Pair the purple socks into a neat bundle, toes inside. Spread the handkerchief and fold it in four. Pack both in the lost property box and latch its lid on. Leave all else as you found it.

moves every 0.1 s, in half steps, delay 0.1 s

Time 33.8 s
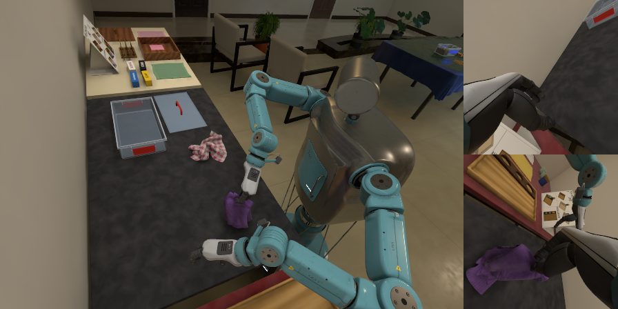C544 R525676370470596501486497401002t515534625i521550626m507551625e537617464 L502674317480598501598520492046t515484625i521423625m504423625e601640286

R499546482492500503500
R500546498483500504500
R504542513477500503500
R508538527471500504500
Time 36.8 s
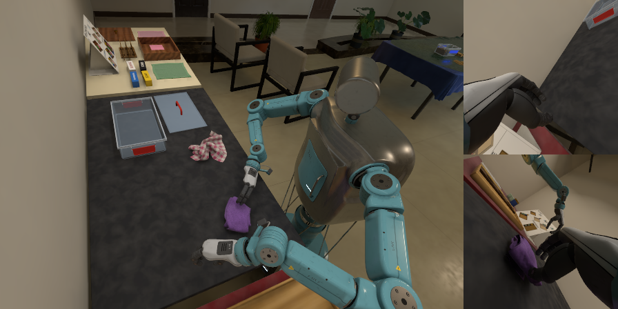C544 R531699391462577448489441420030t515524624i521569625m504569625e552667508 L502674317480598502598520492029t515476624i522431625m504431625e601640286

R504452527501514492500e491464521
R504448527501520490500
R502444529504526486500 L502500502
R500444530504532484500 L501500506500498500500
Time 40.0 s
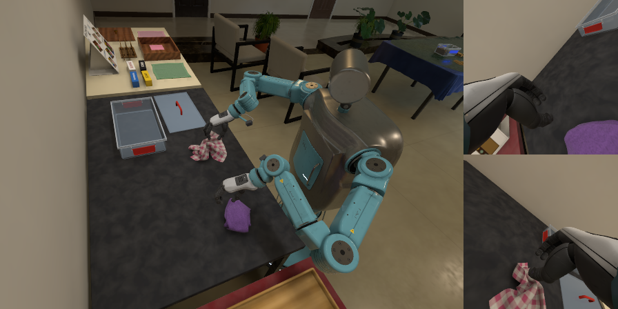C544 R496675458486599496404485478030t515524624i521569625m504569625e538642536 L516675376485599497596515522030t515476624i521430625m504431625e585648320

B500438537
B500438537
B500440536
B500446533
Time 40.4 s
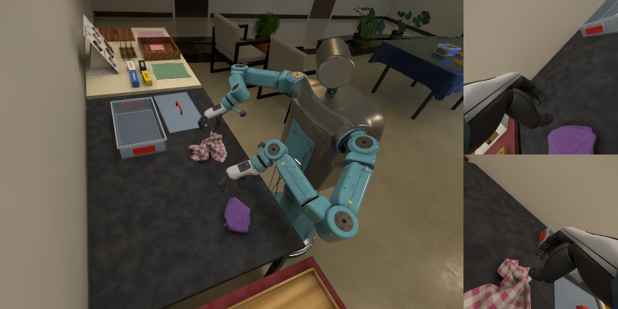C544 R490675468486599495406485468030t515524624i521569625m504569625e521642551 L518675388485599495594515532030t515476624i521430625m504431625e593648342

B500453528
B500462522
B499473516
B499485509
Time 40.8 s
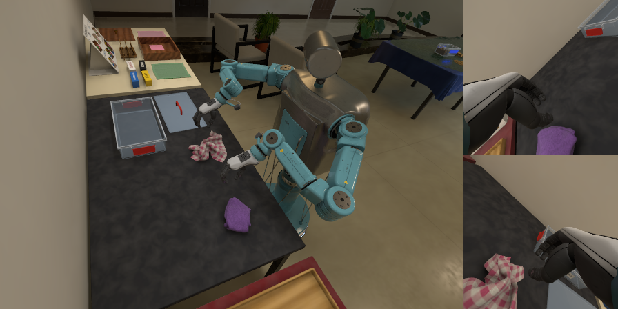C544 R484675475487599494409485461030t515524624i521569625m504569625e510642560 L518675397486599494591515539030t515476624i521430625m504431625e596648357

hold
hold
hold
hold
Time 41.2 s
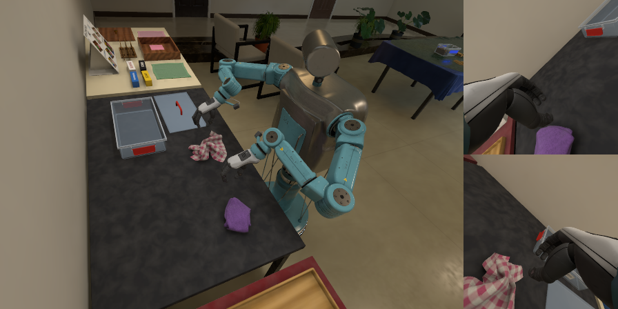C544 R485675475486599494409485461030t515524624i521569625m504569625e509642561 L518675397486599494591515539030t515476624i521430625m504431625e597648357

hold
hold
R501502504500492500500 L498506512500504500500t500499500i500501500
R504506511502482500500 L496510524500508498500t500497500i500502500m500501500
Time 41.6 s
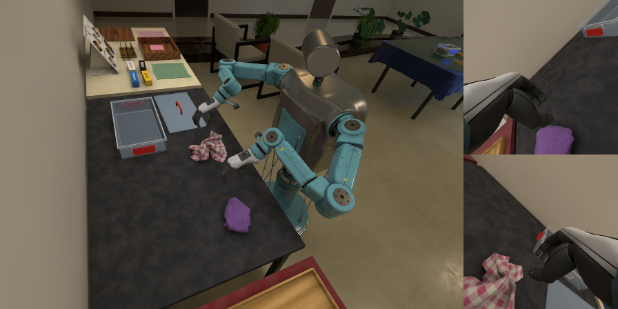C544 R485675475487599493411485458030t515524624i521569625m504569625e509642562 L518675399486599494592515537029t515475624i521431625m504431625e596648358

R506510515502474498500 L494514538500512498500t500501500i499500500m499500500
R508512517502468498500 L494518544501516496500t500501500
R507512519502466498500 L493520547501516496500t500501500
R507512519504464499500 L491520549501516496500
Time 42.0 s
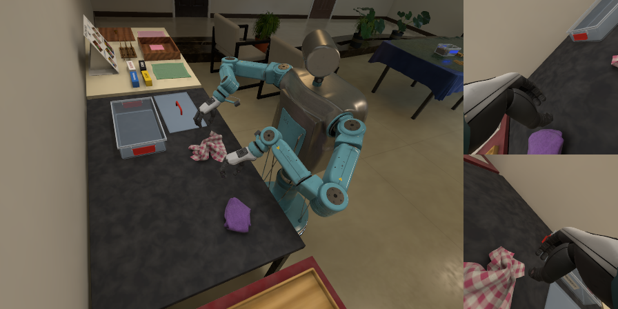C544 R486678479489599493423487438030t515524624i521569625m504569625e513642570 L517679408488599496595512527030t515476624i520431625m503431625e592651360

R509512520504462499500 L491522549498518498500i501500500m501500500
R509514522504462499500 L491522549500518498500
R507512521504464499500 L493520549501518496500
R507512519504464499500 L493520549501518496500
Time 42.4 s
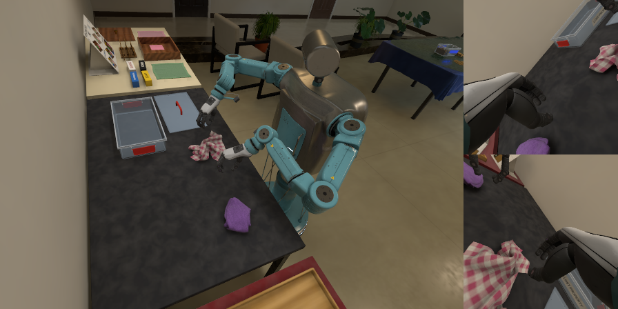C544 R488680483491599493440489421030t515524624i521569625m504569625e518641578 L515683417490599497598511516030t515476624i521431625m504431625e587654365

R509514520502464498500 L493522549501516496500e475506519
R509514522503462496500 L493522549501516496500e475504521
R507512521505462497500 L490520551500518498500
R507512519504464499500 L491520549500518498500
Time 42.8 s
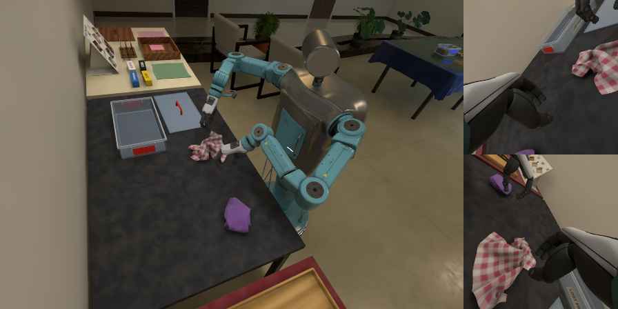C544 R490682487495600494463492407030t515524624i521569625m504569625e521640582 L513688428492600498600508503029t515476624i521431625m504431625e581655369

R509514520504464499500 L493522549501518496500
R509514520504462499500 L493522549501518496500
R507512519504462499500 L492520551501516496500
R507512519504462499500 L491520549501516496500
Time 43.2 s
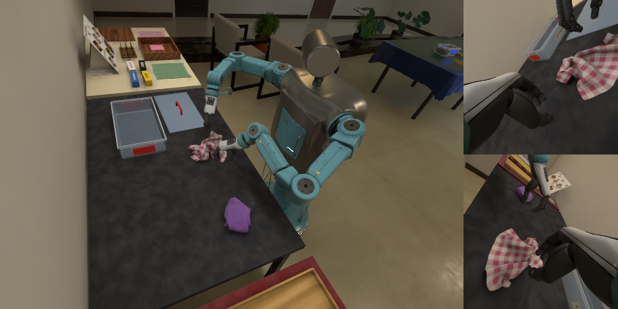C544 R492685492497600495489495401030t515524624i521569625m504569625e522640584 L512692439495600499599505491029t515476624i521431625m504431625e577658375

R507512519502462498500e498500498 L491520549500518498500
R509512520502462498500e498498498 L493520549500518498500
R509512520504462501500 L493520549500518498500
R509514520504464499500 L493522549501516496500
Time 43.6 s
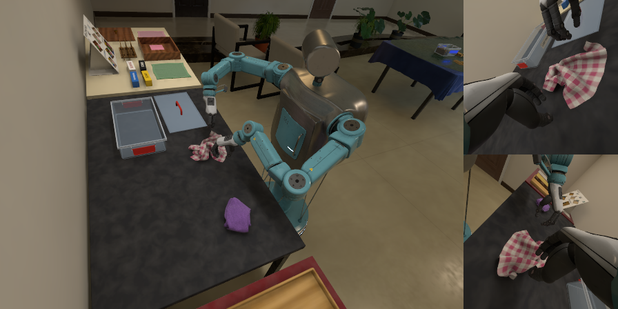C544 R494688496498600497517497402030t515524624i521569625m504569625e522640583 L510696449497600499597503478029t515476624i521431625m504431625e572659381

R507514519504464499500 L491522549501516496500
R508516517504466499500 L491522547501516496500
R506526515502472498500 L494526540500514498500e484504524
R504536513502478500500 L496530530500510498500
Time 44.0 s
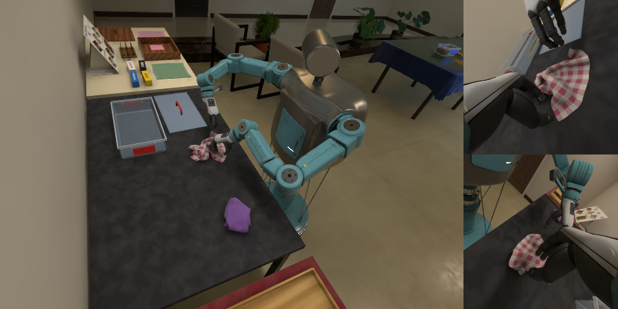C544 R495692500500600499540499408030t515524624i521569625m504569625e520642581 L508702459500600500594500467029t515476624i521431625m504431625e568661388

R503546508502486500500 L497534518500506500500
R501552504502492500500 L499536510500504500500
R502548500 L499534504
R502540500 L500530500
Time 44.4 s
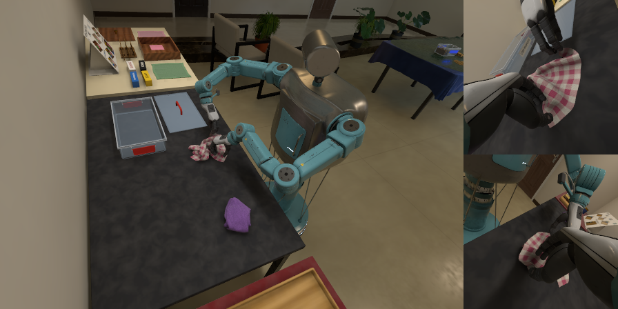C544 R496702501500600500547500412030t515524624i521569625m504569625e520646579 L508709462500600499593500464029t515476624i521431625m504431625e568664390

R500528500 L500522500
R500516500 L500514498
R500508500 L500508498
hold
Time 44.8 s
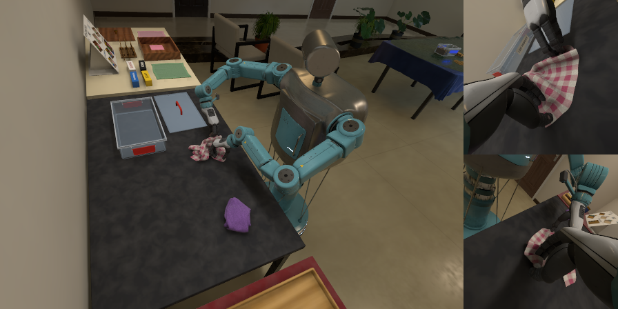C544 R496706501500600500547500412030t515524624i521569625m504569625e520648579 L508712462500600500593500464029t515475624i521431625m504431625e569666390

hold
Lm499500500
Li499501500
Rt500505500i500495500m500495500 Lt500496500i500504500m500505500
hold
Ri500495500m500495500 L500506500t500496500i500504500m500505500
Rt500504500i500495500m500494500 L500508500t500496500i500504500m500505500
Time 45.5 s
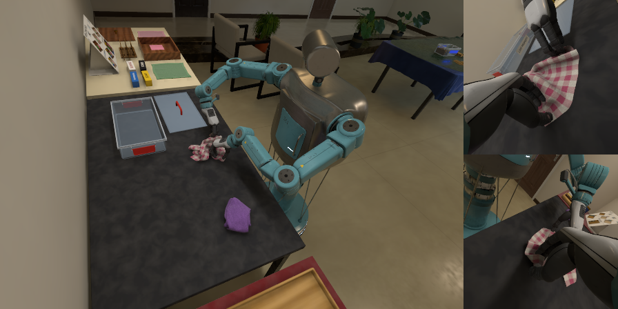C544 R496706501500600500547500412022t515528624i521565625m504565626e520648579 L508712462500600500593500464023t515473624i521434625m504435625e569666390

Rt500504500i500495500m500495500 Lt500496500i500504500m500505500
Rt500504500i500495500m500494500 Lt500496500i500504500m500505500
Rt500504500i500495500m500494500 Lt500496500i500504500m500505500
Rt500504500i500495500m500494500 L500506498t500495500i500504500m500505500
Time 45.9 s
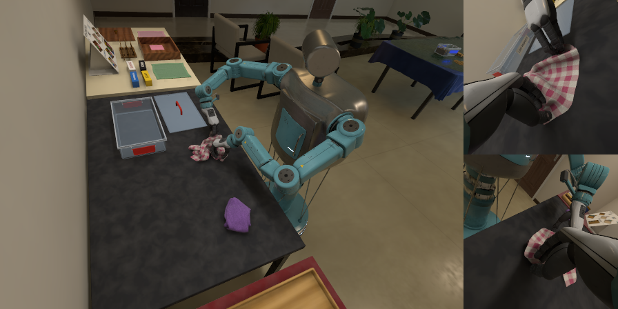C544 R496706501500600500547500412011t515533624i521559625m504558626e520648579 L508712462500600500593500464015t515470624i521439625m504441625e569666390

Rt500504500i500495500m500494500 Lt500495500i500505500m500505500
Rt500504500i500494500m500494500 Lt500494500i500505500m500505500
Rt500505500i500494500m500494500 Lt500494500i500505500m500505500
R498504500t499505500i500494499m500494499 Lt500494500i500505500m500505500
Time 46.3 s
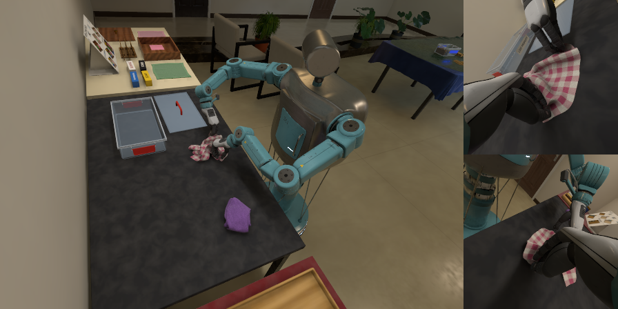C544 R496706501500600500547500412000t516537624i521553626m504551626e520648579 L508712462500600500593500464005t515466625i521444625m504447625e569665390

R498506500t499505500i500494498 Lt500493499i500505500m500505500
R500508500t500507499 Lt500492499i500506499m500504500
R500508500t500508497i499495498 Lt500491499i500507498
R500508500t501517494i498488496m501494497 Lt501492498i499505498m500502499
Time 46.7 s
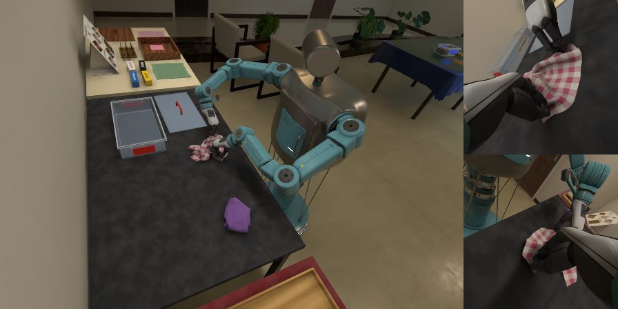C544 R496708501500600500547500412000t515539625i521551626m504548626e520648579 L508712462500600500593500464000t514463626i522448626m504452626e569665390

R498508500t503526488i498482492m501491495 Lt502481494i498511496m501506497
R498508500t503529487i498481491m501490494 Lt504472488i497517493m501510495
R500506500 L500506498t504469486i498519491m501510494
R500506500m501491495
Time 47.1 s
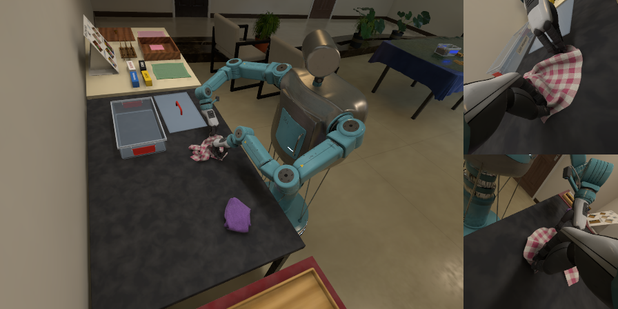C544 R496709501500600500547500412000t515540625i521550625m503545624e520649579 L508712462500600500593500464000t514462625i523451625m503453625e569665390

R500506500 L500506498t504469487i496517492m502509495
R498508500 Lt505470487i497519491
R498508500 L500508498
R500506500
